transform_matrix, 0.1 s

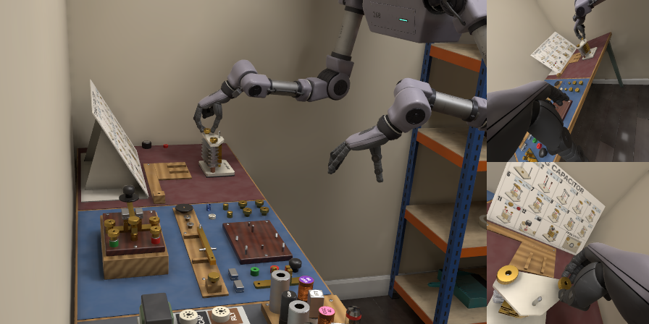R 511 -339 133, 4 -2 -100, 84 -54 5, 18, tips 14 31 124, 22 64 126, 5 63 124, -12 43 56, -28 39 51. L 368 288 188, 3 -4 -100, -64 77 -5, 96, tips 15 12 123, 26 -105 124, 5 -106 125, -16 -106 122, -40 -102 103. Base. Camera 1276 1429 721, -43 -84 -34, -90 44 5
right matrix: 0.545 0.837 0.044 0.511 0.839 -0.545 -0.017 -0.339 0.010 0.046 -0.999 0.133; gripper: 0.018; thumb: 0.014 0.031 0.124; index: 0.022 0.064 0.126; middle: 0.005 0.063 0.124; ring: -0.012 0.043 0.056; little: -0.028 0.039 0.051
left matrix: -0.768 -0.639 0.033 0.368 -0.640 0.767 -0.040 0.288 0.000 -0.052 -0.999 0.188; gripper: 0.096; thumb: 0.015 0.012 0.123; index: 0.026 -0.105 0.124; middle: 0.005 -0.106 0.125; ring: -0.016 -0.106 0.122; little: -0.040 -0.102 0.103
base: 0.000 0.000 0.000

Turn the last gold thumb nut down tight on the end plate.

right matrix: 0.834 0.551 0.028 0.513 0.552 -0.833 -0.039 -0.337 0.001 0.048 -0.999 0.133; gripper: 0.003; thumb: 0.018 0.043 0.121; index: 0.021 0.054 0.123; middle: 0.005 0.059 0.123; ring: -0.012 0.042 0.056; little: -0.027 0.039 0.051
left matrix: -0.768 -0.639 0.033 0.369 -0.640 0.767 -0.041 0.289 0.001 -0.052 -0.999 0.189
